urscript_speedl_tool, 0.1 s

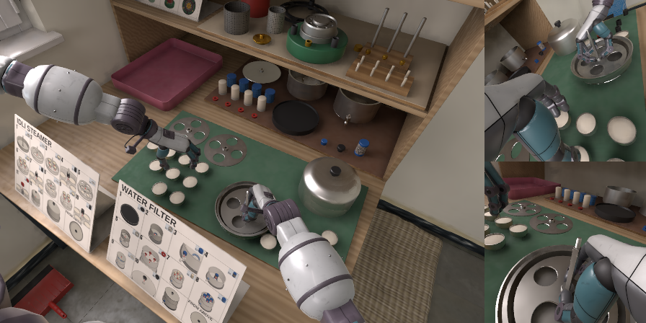R 44 892 514, -41 91 8, 18 0 98, 7, tips 25 37 133, 27 74 136, 9 56 79. L -196 810 644, 0 100 1, -98 0 -18, 69, tips 22 -13 153, 33 -103 155, 9 -103 154. Base. Camera 926, 3 77 63, 100 -3 0

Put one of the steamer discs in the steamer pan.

speedl(in_tool([-0.005, 0.011, 0.016, 0.00, 0.00, 0.00]), a=5) # right
rq_move(255) # right
set_thumb([0.001, -0.052, 0.024]) # right
set_index([-0.015, 0.043, 0.022]) # right
set_middle([0.000, 0.000, 0.000]) # right
speedl(in_tool([0.034, -0.040, 0.050, 0.00, 0.00, 0.00]), a=5) # left
rq_move(105) # left
set_thumb([0.000, 0.000, 0.000]) # left
set_index([0.000, 0.000, 0.000]) # left
set_middle([0.000, 0.000, 0.000]) # left
set_base([0.000, 0.000, 0.00])
